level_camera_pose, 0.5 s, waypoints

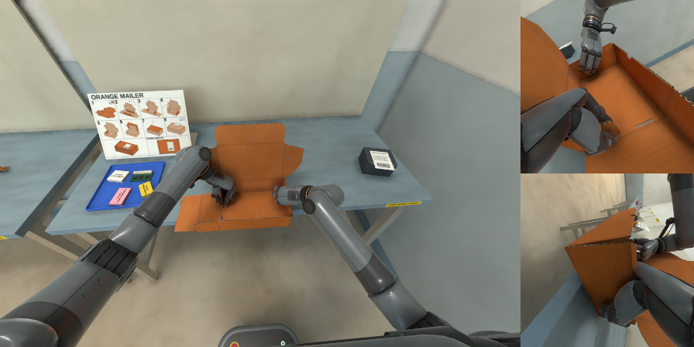R 95 615 454, -2 73 69, -100 0 -3, 9, tips 14 34 122, 25 58 124, 6 59 123, -14 58 121. L -135 619 428, -4 98 -20, -99 -7 -14, 0, tips 17 -30 123, 23 -43 122, 6 -44 122, -13 -47 121. Base. Camera 1495, 0 73 68, 100 0 0
R524654363498573569400500497009t500500500i500500500m500500500r500500500 L466655357496598480401493486000t500500500i500500500m500500500r500500500 B500500500

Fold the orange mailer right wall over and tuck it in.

R524660364497571570400500496000t504511497i500497499m500500499r500499500 L466658357496597478401493486000t502476492i499511494m500504498
